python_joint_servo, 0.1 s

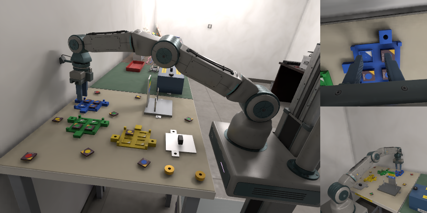R joints 4 63 -13 37 12 78 -11, 770 -101 48, 5 0 -100, -2 -100 0, 38. Torso joints 457. Camera 402 645 393, 2 -90 -43, -99 -7 10
arm.servo_j([0.074, 1.092, -0.221, 0.648, 0.207, 1.363, -0.191])
arm.gripper.move(0.038)
torso.move(0.457)

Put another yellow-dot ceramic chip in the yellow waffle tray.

arm.servo_j([-0.037, 1.032, -0.233, 0.758, 0.217, 1.232, -0.100])
